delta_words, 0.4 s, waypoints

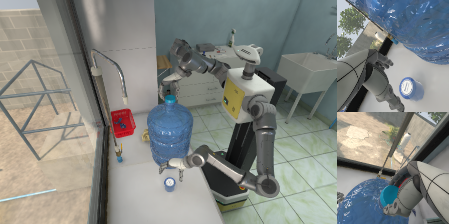R 2 546 827, -1 99 -16, -99 2 15, 52, tips 12 8 134, 25 74 135, 6 79 135, -12 73 131. L 19 921 600, -21 97 -15, 91 14 -39, 104, tips 9 9 133, 24 -111 135, 6 -112 135, -11 -112 131. Camera 1044, 0 61 79, 100 0 0

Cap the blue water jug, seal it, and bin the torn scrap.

R right 0 tipright 1 open 3t500499500i500501500m500501500r500501500 L down 40 tipnear 3 cw 7 tipleft 1 close 7t500494501i500503501m500502500r500505500
